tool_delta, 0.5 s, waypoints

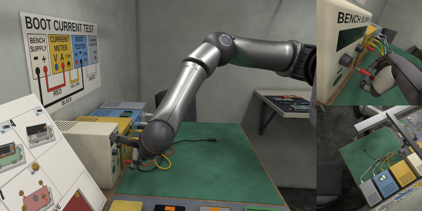R -74 339 621, -43 88 20, 16 -15 98, 2, tips 15 28 90, 16 46 92, 6 38 53, -8 37 46. Base. Camera 1200, 0 26 96, 100 1 0

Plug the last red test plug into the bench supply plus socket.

R512500506500497500498t501510495i502491495m500500500r500500500 B500500500
